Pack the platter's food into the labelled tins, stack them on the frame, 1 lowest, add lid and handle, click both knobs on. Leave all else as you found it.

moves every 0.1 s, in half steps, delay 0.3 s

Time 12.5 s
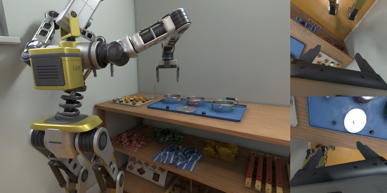C512 R533533514500600500597500478110e536460444 L431522528500600500402500522110e367436518

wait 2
L503500503502502499500
L507502508505506496500
L513502512508510493500
L518502517509514490500
L524500521512518487500
L531498524516522485500
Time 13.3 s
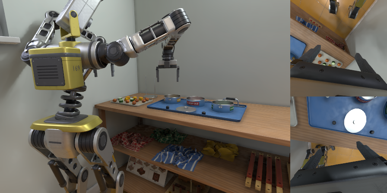C512 R533533514500600500597500478110e536460444 L432523530503600504404502526110e367436519

L536496524517526484500e494510511
L543494526520532481500e491514515
L547492526523536478500e492512512
L553486524526540474500e492510512
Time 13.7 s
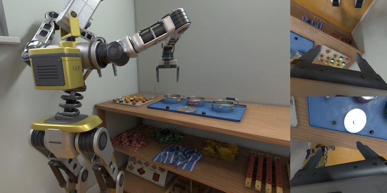C512 R533533514500600500597500478110e536460444 L439522535515598513410508543110e366437520

L559480517528544473500e490510513
L563474511530548473500e493512514
L566466503532552472500e491514515
L567460494535554469500e489516515
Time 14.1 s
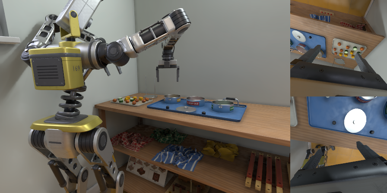C512 R533533514500600500597500478110e536460444 L451519540539589523430512570110e364440523

L563456485536558466500
L557454475538564465500
L545450467540566464500
L532448457541568464500
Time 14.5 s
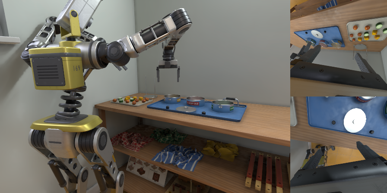C512 R534533513499600501597501478110e536460444 L467510537567571522467501594110e363443526

L471520534486480508500 B500500500
hold
L485506521494494500500
L490500517
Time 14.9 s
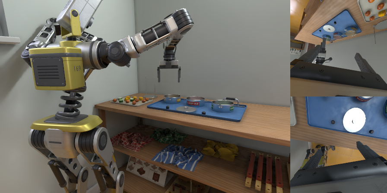C512 R535534512499600501597501478110e537460444 L472506533576563517486491599110e362444527

hold
L490504513497500499500
hold
hold
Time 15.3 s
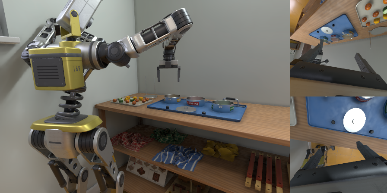C512 R534533512499600501597501478110e536460444 L472507533575564517484492598110e363444527

L493504514497500499500e502494495
Le504488490
hold
hold
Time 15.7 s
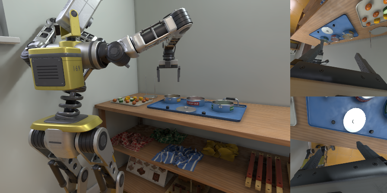C512 R534533513499600501597501478110e536460444 L472507533575564517485492599110e363444527

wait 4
L495502509499500498500
L497500510501502497500
L506494510505508496500
L516486513510512492500
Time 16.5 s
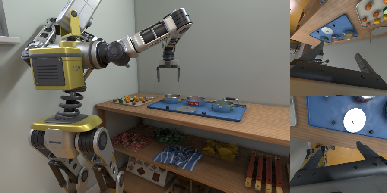C512 R534533513500600501597501478110e536460444 L472507533575564517485492598110e363444527

L524482512516518487500e510504503
L533474508524526484500
L542466502530532483500
L545462495536536483500e518506501
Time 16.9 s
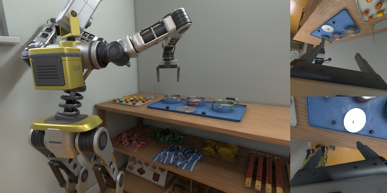C512 R534533513500600500597500478110e536460444 L476504534580558515493484598110e365444527

L548460485542542481500e520506502
L545462477546546481500e523510504
L541470473552550483500e524512505
L534478467554554484500e526514505
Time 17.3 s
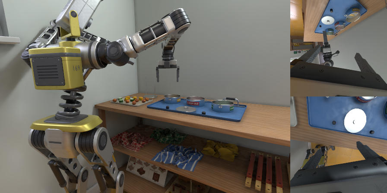C512 R533533514500600500597500478110e536460444 L485496533590544505516457589110e369445527

L526490459557558487500e528514504
L516506459561562490500e529514503
L506520463562562494500e529516503
L496536469563562500500e529516503
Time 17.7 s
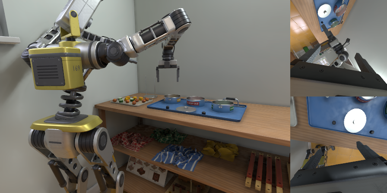C512 R533533514500600500597500478110e536460444 L493491525592536483540424551110e375448528

L485550478562562505500e530514501
L475560493562562509500e530514499
L468566507562560514500e530516499
L462568522560556519500e530516499
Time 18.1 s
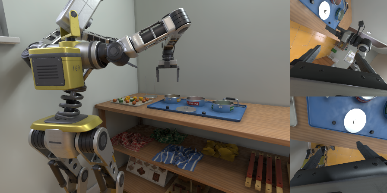C512 R533533514500600500597500478110e536460444 L492499518578550461549414488110e382451528

L456566535555552523500e529516497
L452562547552548526500e526514496
L452554556548542528500e526514496
L453542560544536528500e524512495
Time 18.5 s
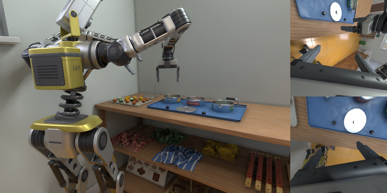C512 R533533514500600500597500478110e536460444 L486512521554574460543434438110e386454528

L453532560538530530500e522512495
L457522559533526528500e519510494
L464516554529520525500e517508495
L467510546524516523500e514508497
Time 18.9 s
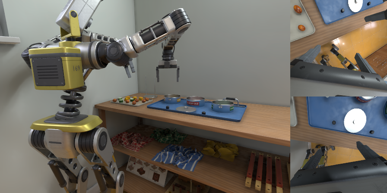C512 R533533514500600500597500478110e536460444 L474523536523595479527473408110e393458527

L474504537518512518500e512506497
L481502527514508514500e507504497
L488500518510504509500e506502498
L495500509504502505500
